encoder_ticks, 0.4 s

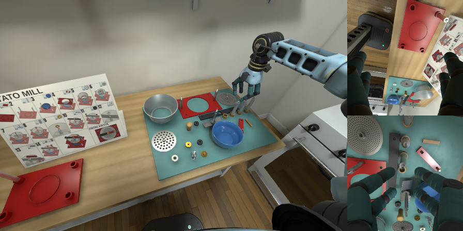R joints 103 56 -107 71 -81 87 -2, 548 -405 1003, 0 1 -100, -96 -27 0, 28, tips 19 -22 132, 19 22 131, -19 22 131, -19 -22 131. L joints 93 116 -59 113 -63 116 28, 248 468 1163, 8 -22 -97, 93 36 0, 112, tips 19 66 131, 19 -66 131, -19 -66 131, -19 66 131. Torso joints 715. Base. Camera 129 -19 1412, 64 -10 -76, -17 -99 0
3223,2680,836,2851,1128,3039,2027,28,19,-22,132,19,22,131,-19,22,131,-19,-22,131,3108,3370,1374,3329,1333,3364,2365,112,19,66,131,19,-66,131,-19,-66,131,-19,66,131,715,0,0,2048

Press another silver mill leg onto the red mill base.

3222,2681,836,2848,1128,3038,2024,28,19,-22,132,19,22,131,-19,22,131,-19,-22,131,3108,3369,1376,3332,1335,3364,2369,112,19,66,131,19,-66,131,-19,-66,131,-19,66,131,715,0,1,2048
